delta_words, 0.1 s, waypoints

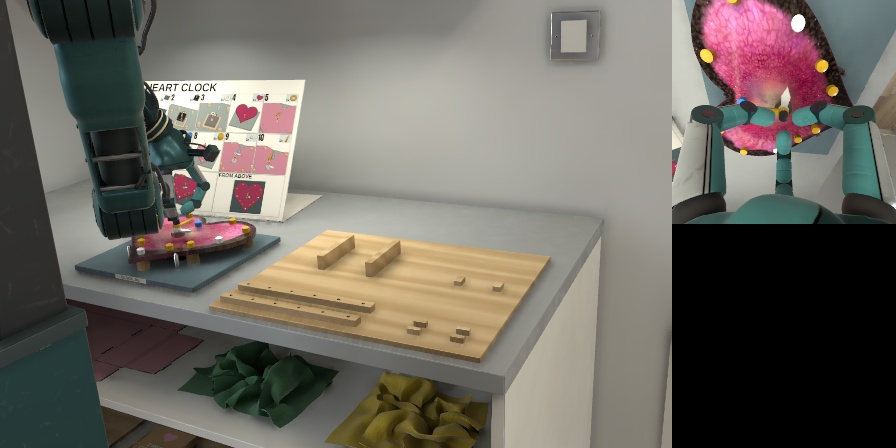R -310 378 1222, 0 100 -1, -78 0 -62, 23, tips 0 -20 136, 17 10 137, -17 10 136. Base. Camera 1314, -2 32 95, 100 7 0

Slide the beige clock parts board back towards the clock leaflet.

R up 1 tipnear 1 open 3t500498500i503501500m498501500 B499500500
